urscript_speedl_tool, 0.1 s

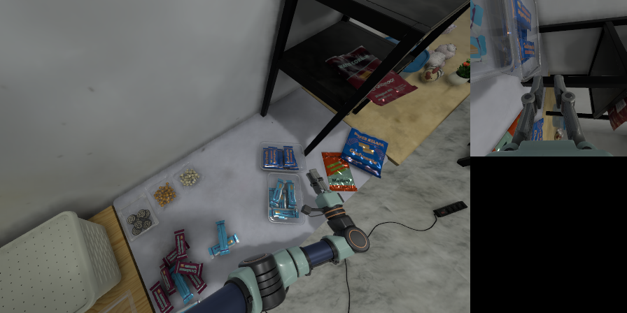R 301 583 192, -23 16 96, 2 -99 17, 17. Base. Camera 698, 0 91 42, 100 0 0

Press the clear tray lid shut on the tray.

speedl(in_tool([0.064, 0.030, 0.083, 0.72, -0.30, 1.40]), a=5)
rq_move(255)
set_base([0.000, 0.000, 0.00])
